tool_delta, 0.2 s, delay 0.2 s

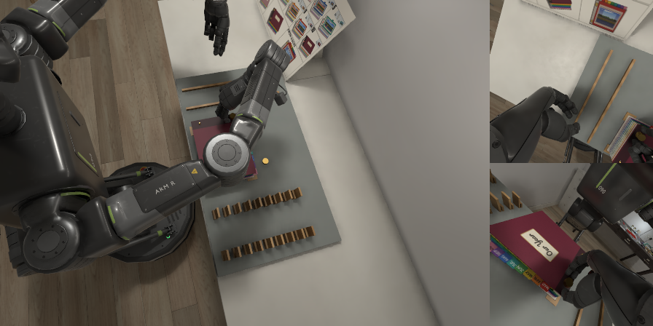R 29 709 400, 0 100 0, -91 0 -41, 27, tips 15 26 125, 24 68 126, 6 68 126, -10 40 66, -21 39 59. L -27 645 592, -15 67 -72, -16 -74 -65, 15, tips 15 -32 125, 24 -62 126, 6 -62 126, -10 -41 66, -21 -40 59. Base. Camera 1592, 9 94 32, 100 -9 0

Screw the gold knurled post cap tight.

R500500500500500500495t500503500i500496500m500496500r500500499l500500500 L500500500500500500499t500500500i500501500m500500500r500500499l500500499 B500500500
